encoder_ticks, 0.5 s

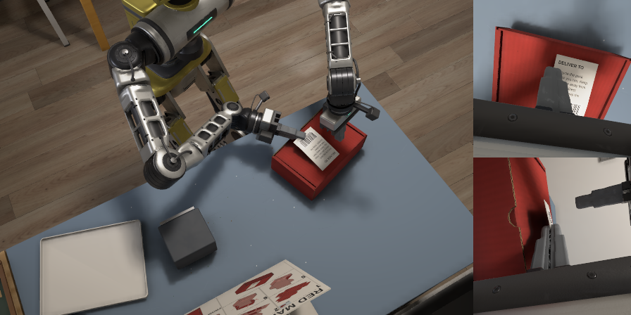R joints 76 31 -115 122 155 73 -162, 468 -6 102, 90 41 -15, 14 6 99, 0. L joints 114 7 -123 67 117 -68 48, 561 38 146, 17 -1 -98, -6 -100 0, 0. Torso joints 353. Base. Camera 792 -608 1235, -33 34 -88, 76 65 -4
2918,2400,741,3441,3810,2876,203,0,3341,2125,653,2813,3376,1279,2593,0,353,0,0,2048

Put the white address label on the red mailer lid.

2921,2398,741,3451,3845,2877,190,0,3261,2029,635,2723,3363,1317,2615,0,353,0,0,2048
